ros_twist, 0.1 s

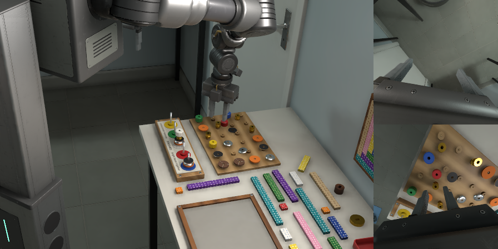R 524 -273 65, -1 1 -100, 0 -100 -1, 36. L 633 172 170, 0 0 -100, 0 100 0, 110. Camera -801 -832 1010, 73 37 -57, 48 -88 3

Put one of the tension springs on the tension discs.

right_twist: {linear: {x: 0.000, y: 0.000, z: 0.000}, angular: {x: 0.00, y: 0.00, z: 0.00}}
right_gripper: {position: 0.036}
left_twist: {linear: {x: 0.000, y: 0.000, z: 0.000}, angular: {x: 0.00, y: 0.00, z: 0.00}}
left_gripper: {position: 0.110}
